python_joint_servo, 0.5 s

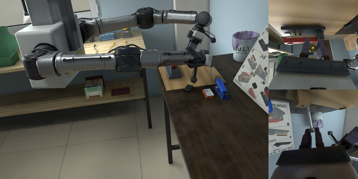R joints 91 0 -112 51 132 -12 145, 738 131 112, 53 72 -45, -83 54 -10, 14. L joints 93 27 -99 42 122 -107 -152, 634 276 128, -44 -30 -85, 23 -95 21, 23. Torso joints 181. Base. Camera 689 -1190 669, -23 86 -46, 97 20 -12
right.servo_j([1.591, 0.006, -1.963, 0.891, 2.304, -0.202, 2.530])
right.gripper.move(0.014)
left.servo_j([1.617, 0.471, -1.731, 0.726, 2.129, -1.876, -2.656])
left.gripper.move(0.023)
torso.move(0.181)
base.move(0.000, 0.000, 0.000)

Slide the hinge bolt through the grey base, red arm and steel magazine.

right.servo_j([1.643, 0.033, -1.894, 0.985, 2.276, -0.755, 2.078])
right.gripper.move(0.000)
left.servo_j([1.612, 0.484, -1.725, 0.793, 2.135, -1.846, -2.609])
left.gripper.move(0.000)
torso.move(0.178)
